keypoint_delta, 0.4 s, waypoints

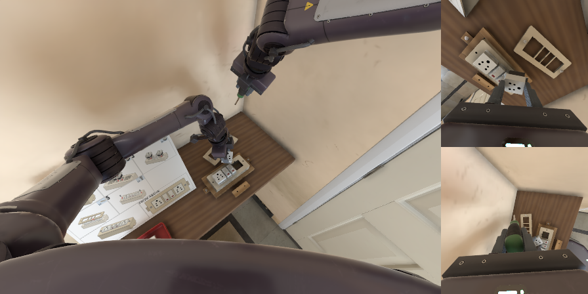R 75 406 488, -11 89 44, 77 36 -53, 29. L 24 667 396, 24 97 5, 12 -8 99, 41. Base. Head 4 57. Camera 774, 0 84 55, 100 0 0

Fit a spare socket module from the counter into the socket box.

R500500500522510484478489515 L517509496503503480565477510 B500500500
